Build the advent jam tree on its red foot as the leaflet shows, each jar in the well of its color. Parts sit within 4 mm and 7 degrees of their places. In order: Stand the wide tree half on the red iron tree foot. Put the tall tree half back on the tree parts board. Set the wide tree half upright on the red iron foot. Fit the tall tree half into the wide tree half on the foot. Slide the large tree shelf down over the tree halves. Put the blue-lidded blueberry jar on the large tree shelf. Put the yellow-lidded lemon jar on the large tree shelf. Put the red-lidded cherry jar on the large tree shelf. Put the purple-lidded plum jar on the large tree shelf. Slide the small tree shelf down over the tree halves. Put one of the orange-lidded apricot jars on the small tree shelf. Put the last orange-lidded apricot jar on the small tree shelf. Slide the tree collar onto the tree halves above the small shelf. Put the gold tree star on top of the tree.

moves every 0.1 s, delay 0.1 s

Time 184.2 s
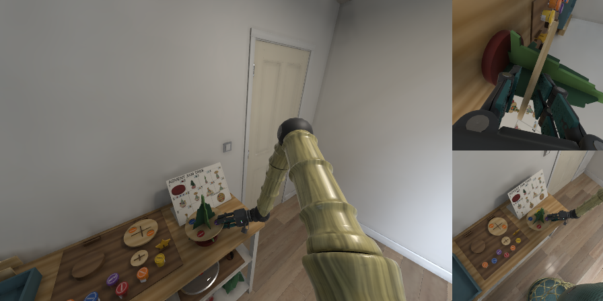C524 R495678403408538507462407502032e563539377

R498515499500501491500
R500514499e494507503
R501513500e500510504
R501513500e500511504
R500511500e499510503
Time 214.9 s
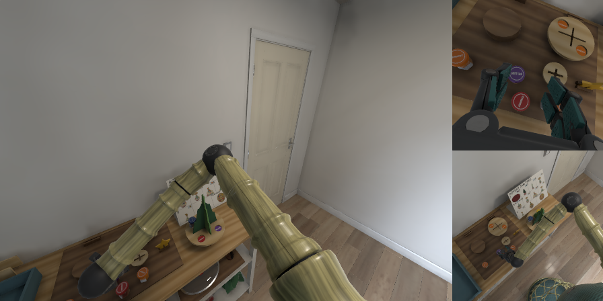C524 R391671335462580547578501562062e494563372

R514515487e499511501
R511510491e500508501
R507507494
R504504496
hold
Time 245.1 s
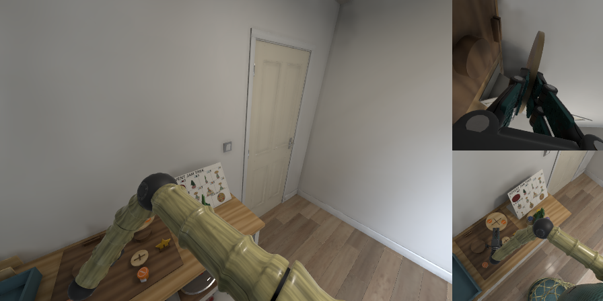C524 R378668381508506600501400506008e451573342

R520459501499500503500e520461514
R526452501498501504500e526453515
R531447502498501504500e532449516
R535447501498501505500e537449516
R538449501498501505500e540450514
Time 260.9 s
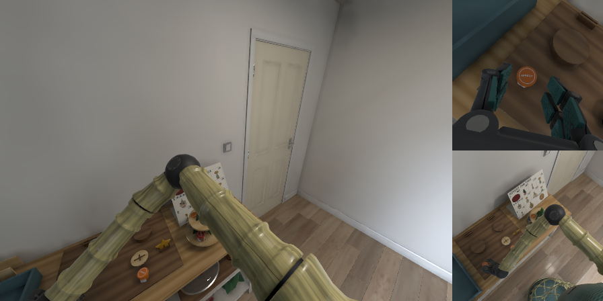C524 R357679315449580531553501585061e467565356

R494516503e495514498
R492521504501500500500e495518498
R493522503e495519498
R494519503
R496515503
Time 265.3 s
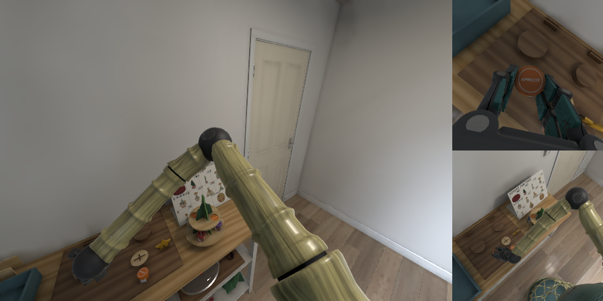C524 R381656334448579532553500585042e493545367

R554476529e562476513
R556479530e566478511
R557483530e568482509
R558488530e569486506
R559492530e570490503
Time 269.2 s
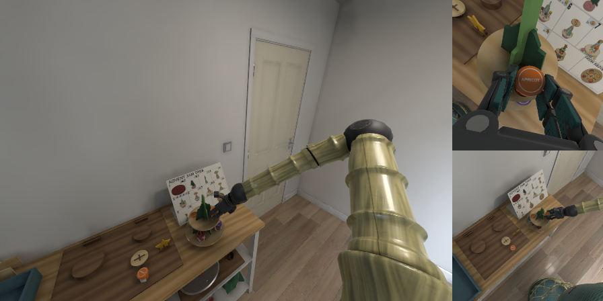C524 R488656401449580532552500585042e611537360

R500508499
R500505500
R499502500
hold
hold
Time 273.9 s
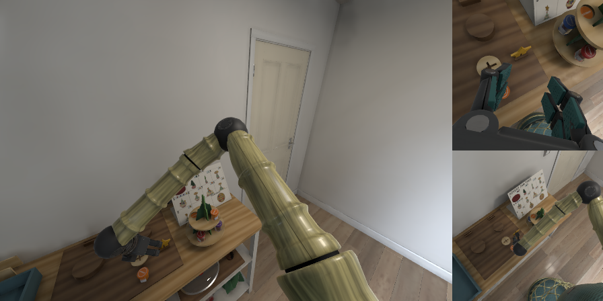C524 R419657350509587548598500482062e506538370

R474533482499514501500e461533492
R480530487499509501500e470527493
R484527489499505501500e477523494
R489520492e485517496
R492515494e490512497
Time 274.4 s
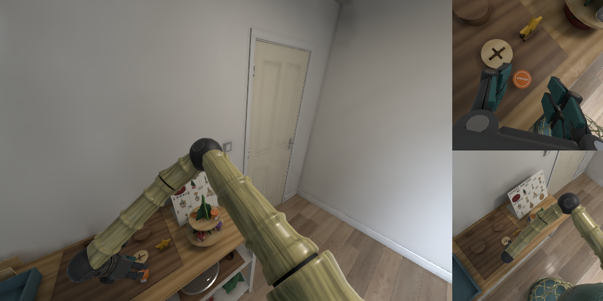C524 R407673342518589543593499463062e485554366

R495509497e494507498
R497505498
R498502499
hold
R500500500
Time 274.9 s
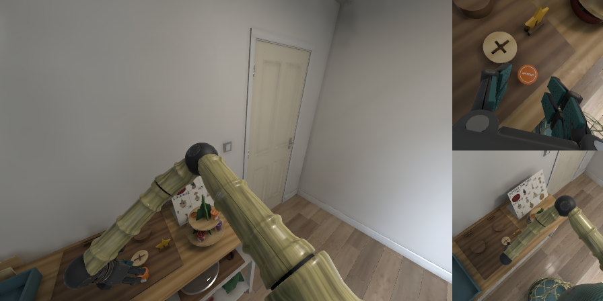C524 R405677340517589543593500463062e481558364

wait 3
R501504500
R501510502
R502518504e499513502
R503523506e498517502
R503523506e497516501
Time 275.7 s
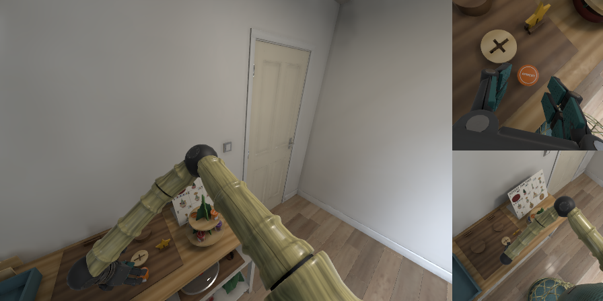C524 R405681341517589543593500463062e481561365

R501520505e498513501
R502517503e497512500
R502513503e498509500
R501509503e500507501
R500505502
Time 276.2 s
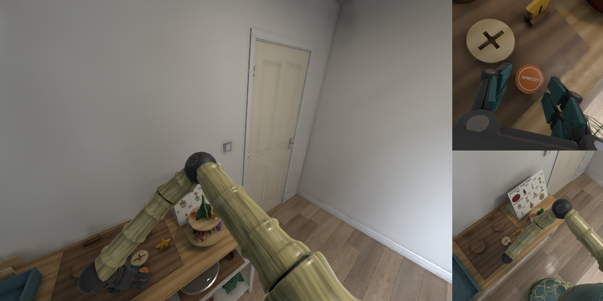C524 R406692344517589543593500463062e480568365

R500502501
hold
R500500499501500500468
hold
R500500500500500500500
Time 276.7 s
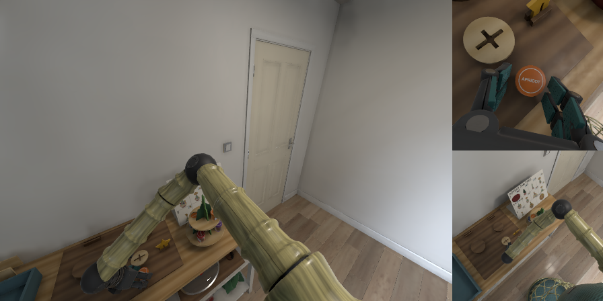C524 R406693344517588543593500463061e480569365

hold
hold
hold
hold
R500497499
R500494500
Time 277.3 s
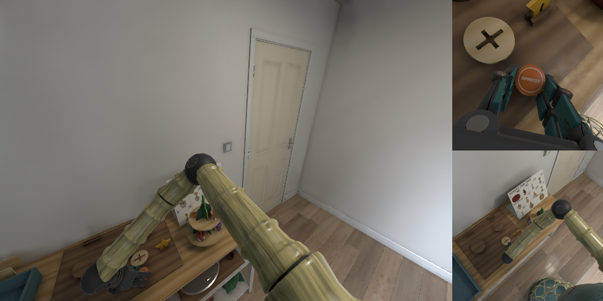C524 R406693344517588543593500463043e480569365

R500487500
R500481500e506489502
R500474499e506485501
R500473499e507482501
R500478500e505485500
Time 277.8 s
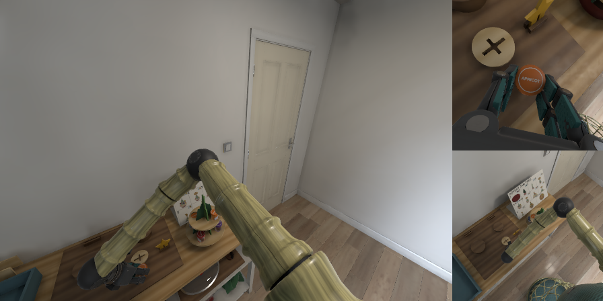C524 R406685344517589543593500463043e482563366

R500486500e503491500
R500494500
hold
R500500500
hold
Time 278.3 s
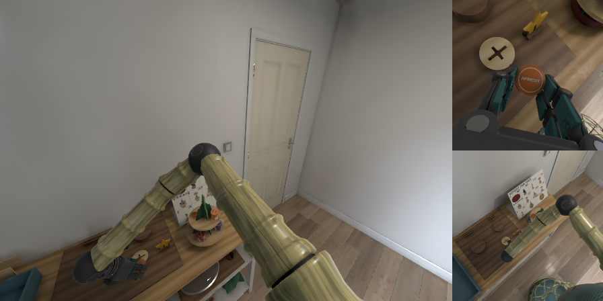C524 R406679344517589543593500463043e483559366

R500499500
R502495502500502500500
R504490505500505500500
R508481510500509500500
R512473516500515500500e517487506
R517467522500522500500e523488509
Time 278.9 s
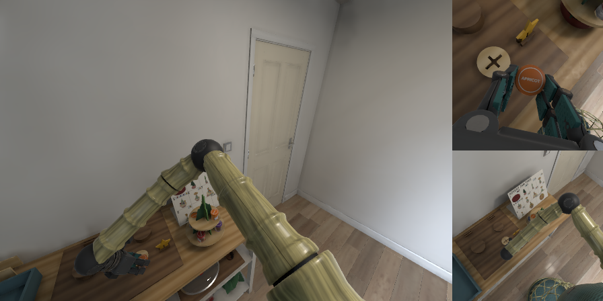C524 R409673348521589541589500454043e486556367

R522466528500528499500e527487510
R525467533500532499500e528488510
R526472534500533499500e529491510
R527478535500534500500e528495510
R528484537500534500500e530499511
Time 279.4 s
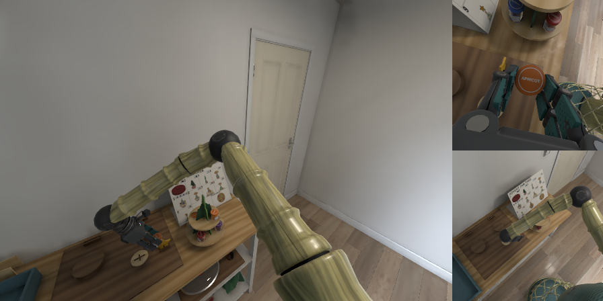C524 R421656364540589524552500414043e501549372

R530490540500534499500e531502511
R531495542500533499500e532505511
R533497544500531499500e534507511
R533499545501527500500e533508510
R531500542501519500500e529506508
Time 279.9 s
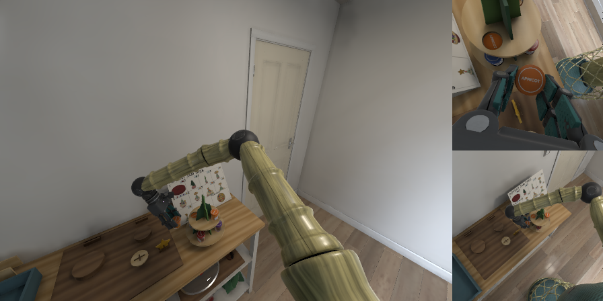C524 R438652386546588496493499400043e518551378

R527500536500510500500e523505506
R522499529e517503504
R518500525
R514499519
R510499513
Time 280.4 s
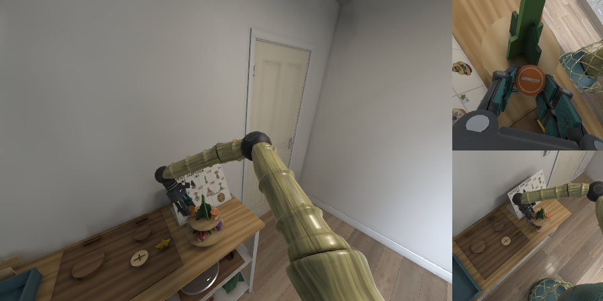C524 R451652404545589490480499402043e530553381

R506499508
R503500505
hold
hold
hold
R500501499
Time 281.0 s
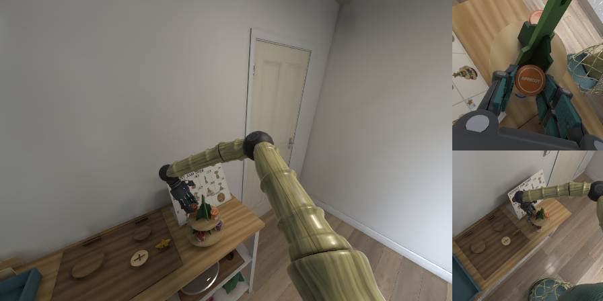C524 R453652407545589490480499402043e532553381

R500504499
R500508500
R500511500e498509502
R499511499e499509502
R500508499
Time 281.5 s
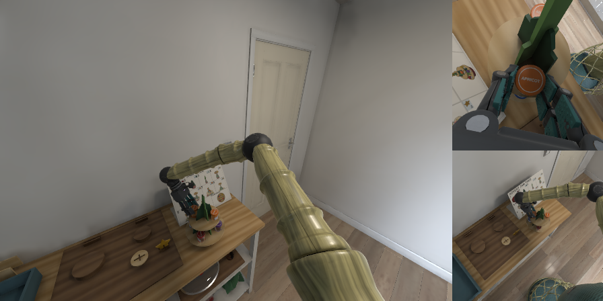C524 R453657407546588490480499402043e532555382

R500504500
R500502499
hold
hold
hold
R500500500500500500510
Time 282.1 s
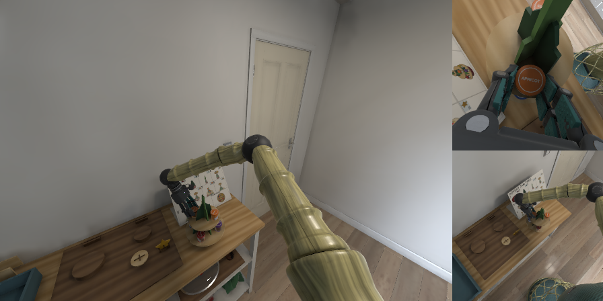C524 R453659407545589490480499402043e532556382

R500500500500500500509
hold
hold
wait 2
R499498500
R498495500
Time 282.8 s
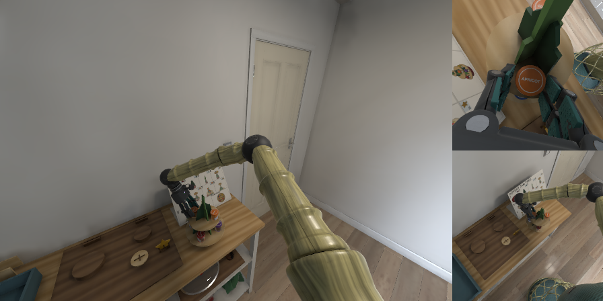C524 R453659407545589490480499402052e532557382

R497488500
R495481500
R493473501e499488497
R492467501e500486496
R493468501e498486496
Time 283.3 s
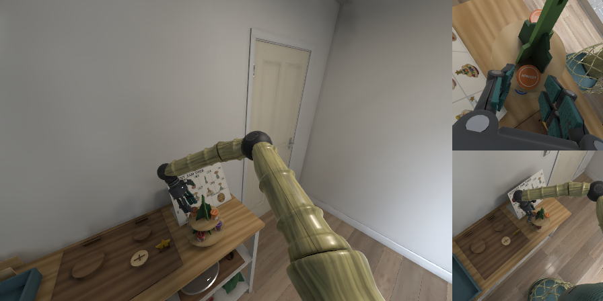C524 R451649407545589490480499402052e531552381

R494475501e497489497
R496486500500500499500e498495498
hold
hold
hold
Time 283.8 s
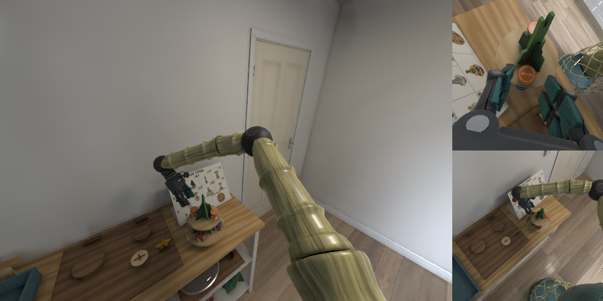C524 R449640408546588490480499402052e530548380

hold
R497502497500498500500
R492505493500495500500
R484511487500490500500
R478515481500484500540e480504498
R472519475500477499540e474504496
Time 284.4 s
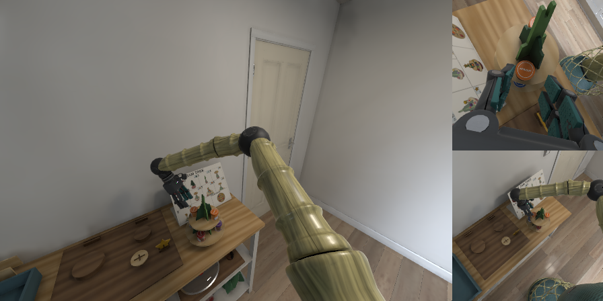C524 R445642405546588494488499401052e527548379

R468522472501471499540e471505495
R467523471501468499528e470506494
R468522473500467500500e473503493
R470521474500467500500e475502493
R470521474500467500500e476503493
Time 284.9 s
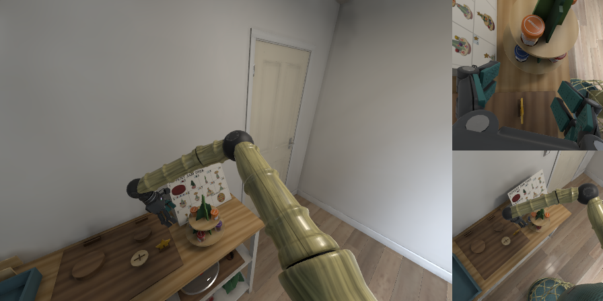C524 R429654391544588519540500408093e512551376

R469522473500467500500e477504493
R469522473501467500500e478506493
R467522472501467500500e477506492
R466523471500468500500e477508492
R467522472500471501500e478508492
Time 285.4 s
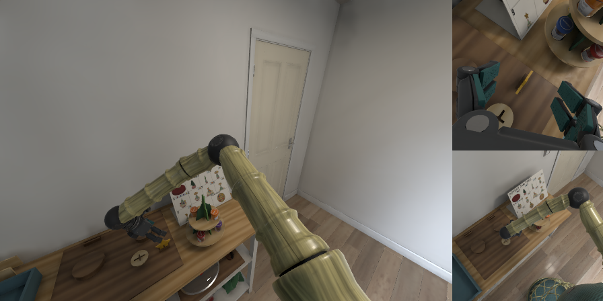C524 R412666377526587542586500449093e498553372

R470521474500477501500e479509492
R474518477500485501500e479512492
R478515481500493501500e480512492
R483511486500497501500e484510493
R489508490e488509495
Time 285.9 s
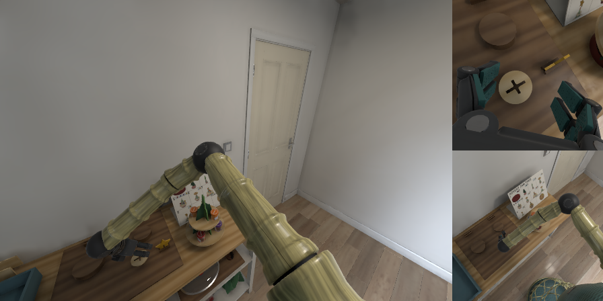C524 R397677363509587549598500483093e486559367

R494505493
R496502497
hold
hold
hold
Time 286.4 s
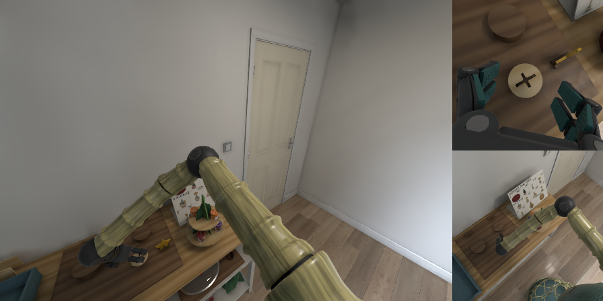C524 R393680360508587549599500484093e482562366

hold
hold
hold
R501500500
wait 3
R500504501
R500509503
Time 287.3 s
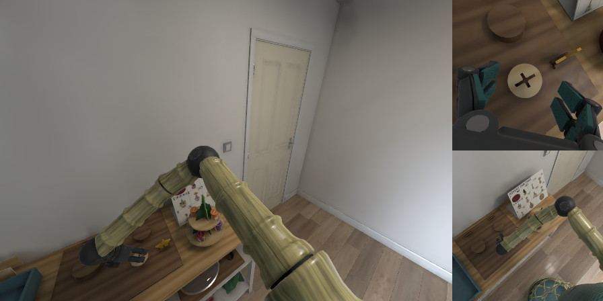C524 R393680360508587549599500484093e482561366

R500517505
R501522506e497517501
R501523505e497518501
R501519506e498515501
R501515504e499512501
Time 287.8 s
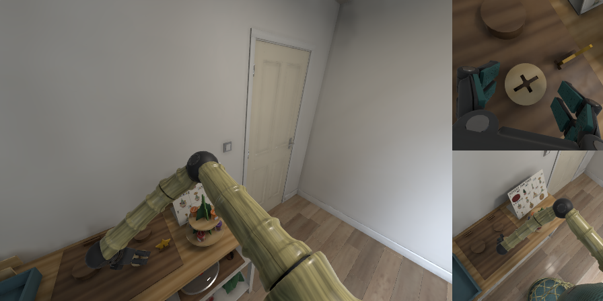C524 R394688363508587549599500483093e481567366

R501513503
R501509503
R500506502
hold
hold
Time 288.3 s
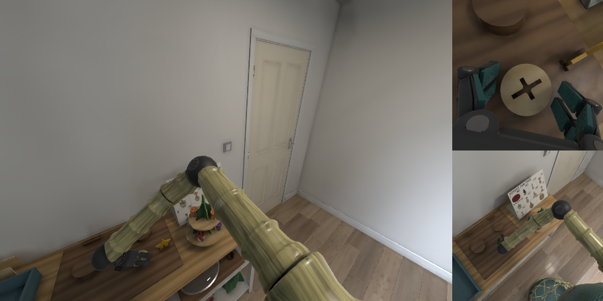C524 R394695365508587549599500483093e481572366

R500500499500500500469
hold
hold
R500499500
hold
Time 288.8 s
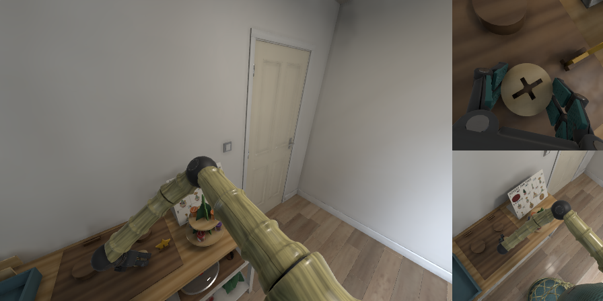C524 R394695365508587549599500483072e480572366

hold
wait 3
R500498500
R500496500
R500491500
R500487499
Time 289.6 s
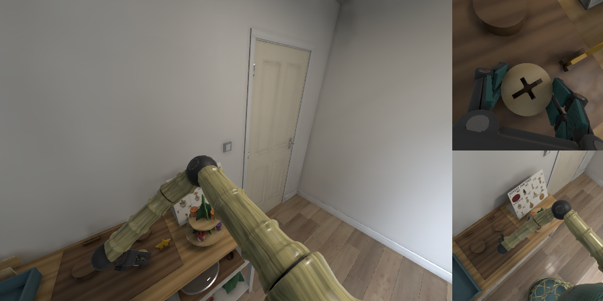C524 R394694365508587549599500483072e481571366

R500483500e503491501
R500481500e505491502
R501485500
R501491500
R500495500
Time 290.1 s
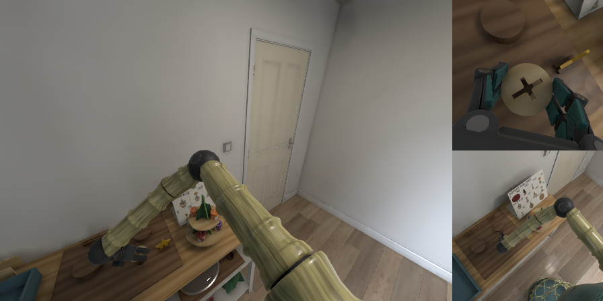C524 R394686365508587549599500484072e482566367

R499498500
hold
hold
R501495501
R503488501
R506478503499500501500e513486505
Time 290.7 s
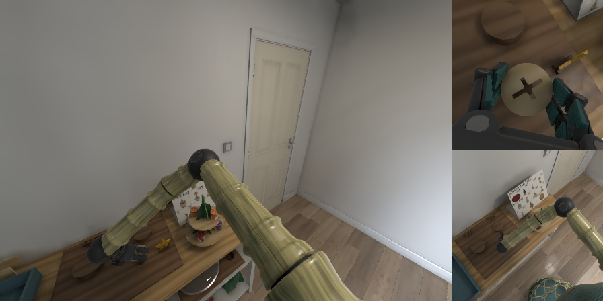C524 R394684365508587549599500483072e483564367

R508469504498500502500e521481508
R512458506498500503500e529472509
R516449508497500504500e538466510
R519445509496500504500e544465510
R522444511496500505500e548466509
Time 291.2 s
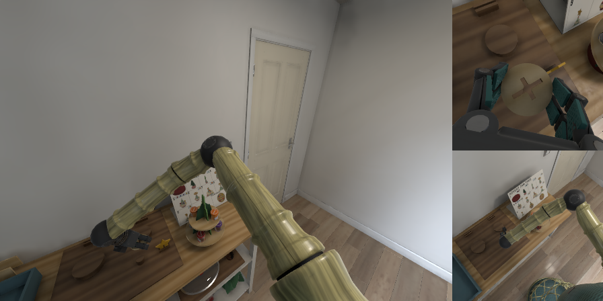C524 R400665368503589546599505484072e496552371

R526445513496500505500e553468508
R529446515496500505500e558472507
R533449517495501505500e562477506
R536453519495501506500e566482505
R541459522495500506500e570487503
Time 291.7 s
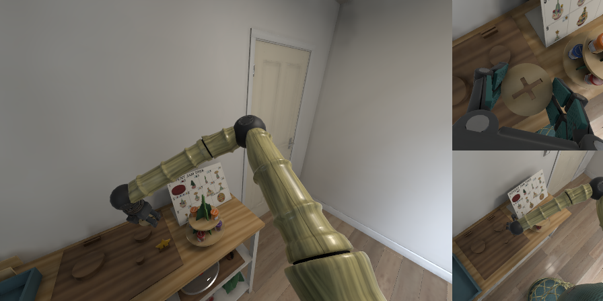C524 R414636375494592540598514483072e525536375

R547467524496500505500e571493501
R551477526496500505500e574502500
R553486527496500505500e573511499
R552493526496500504500e568513496
R548498525497500504500e561513493
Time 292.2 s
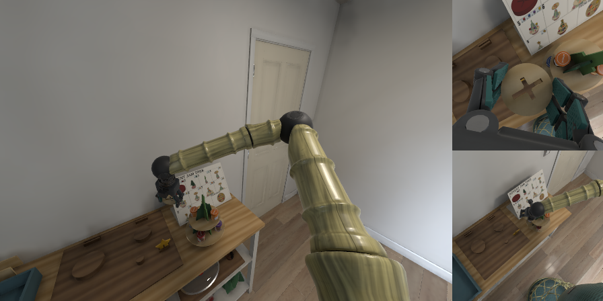C524 R439620388484593533596523482072e564534375

R543500522498500503500e552514492
R537501518498500502500e543513492
R532502516e535510492
R528503514e527509493
R522505512e521509495
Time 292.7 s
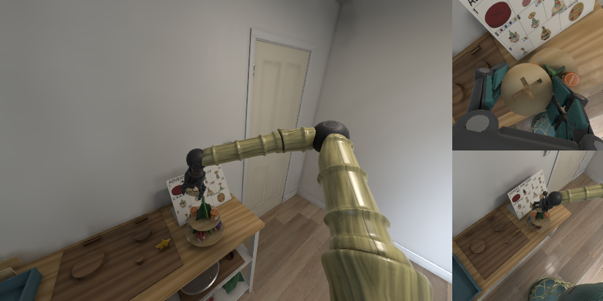C524 R462620400478593529594528482072e591541371

R518508509
R513510507
R509510504
R505509502
R502508501
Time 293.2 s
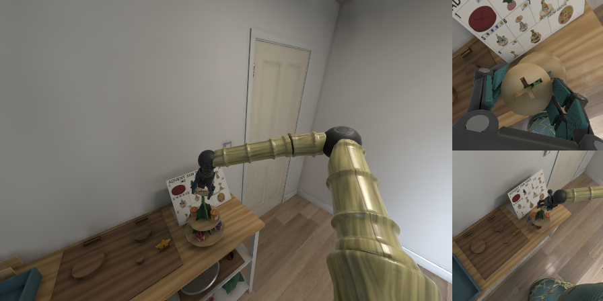C524 R471625404479593529594527482072e599545369

R501505500
R500503500
hold
hold
hold
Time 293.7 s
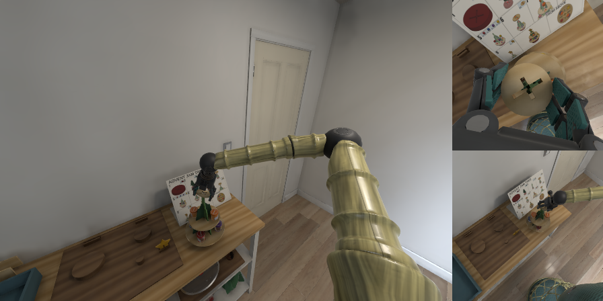C524 R472627405479593529594527481072e600546369

hold
hold
hold
R499500499
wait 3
R500500499
R500502499
R500504499
R499505499
R498504499
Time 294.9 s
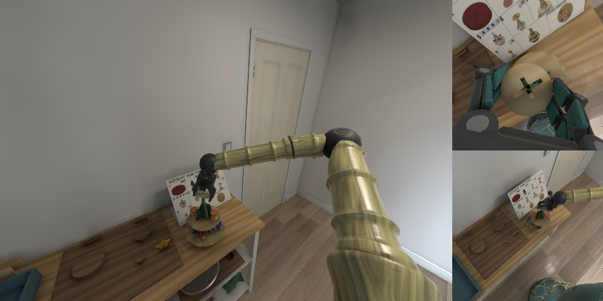C524 R472628405479593529594527481072e600546369

R497502498
R497500498
R497500497501500499500
R497500498504500496500e491497503
R497500498506500492500
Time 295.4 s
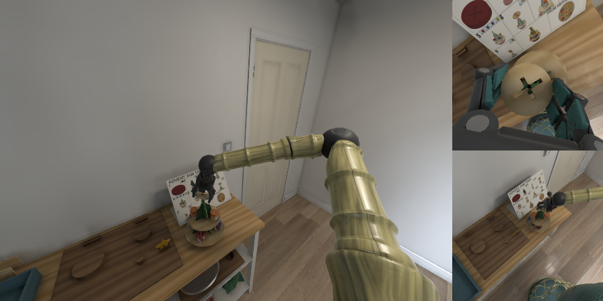C524 R471630404479593529595527482072e598546370

R498501498507500490500
R498500498507500490500
R499500498507500490500
R499500499508500490500e476489504
R500500500507500490500
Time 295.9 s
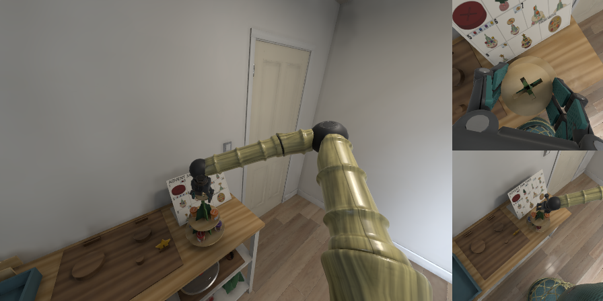C524 R471630404494591540598513484072e588540372

R500500500506500491500
R500500500505500494500
R500500499503500496500
hold
hold
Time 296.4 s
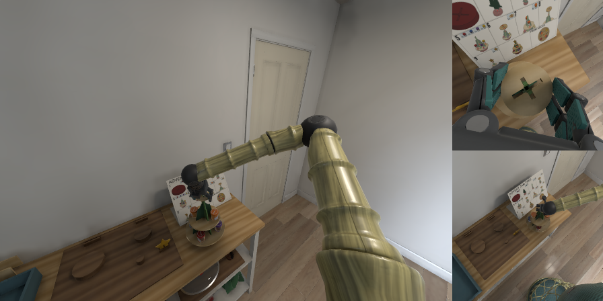C524 R471631404506587549599502485072e579536373

hold
R500502500
R500506500500500499500
R500511501498500497500
R499514501494500496500e491507505
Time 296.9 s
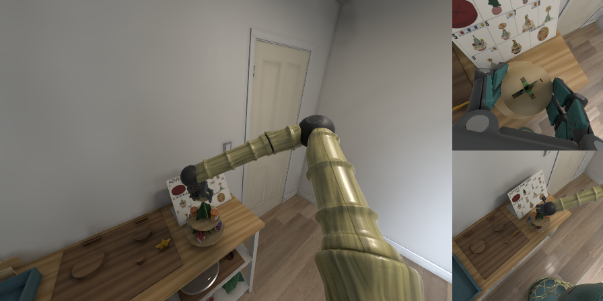C524 R471632404507587549599500485072e578536374

R498513501491500494500e489506505
R499509501490500493500e486503504
R499507500490500492500e485503504
R498506500490500492500
R498507501490500493500
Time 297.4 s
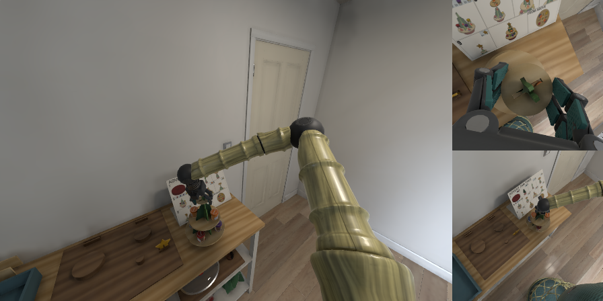C524 R471638405519592534598485486072e571539376

R499506501491500493500
R499505501493500495500
R499503500496500497500
R499501500498500499500
hold
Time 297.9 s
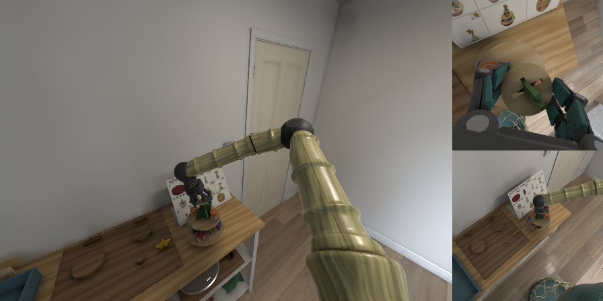C524 R470641405527594522596475489072e564540377

hold
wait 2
R500501500
R500502500
R500504500
R500505499500500499500
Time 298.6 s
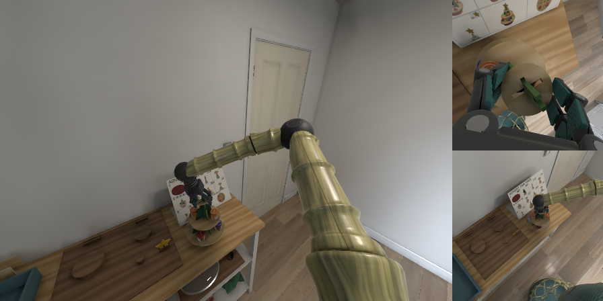C524 R470641405527594522596475489072e564540378

R500504498
R501502498e502504501
R502501497
R502501497501500501500
R501501498504500504500
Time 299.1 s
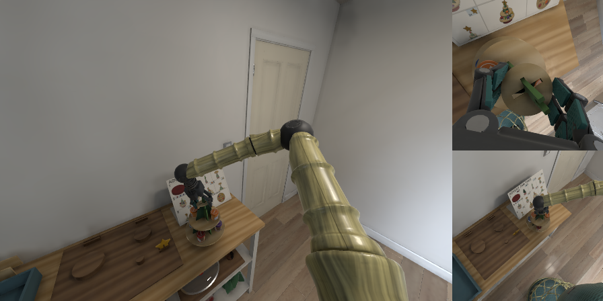C524 R471643404528594522596474489072e564541378

R501501497508500506500
R501500497510500507500
R500500498510500507500
R500500499509500507500e513503499
R500500499509500507500
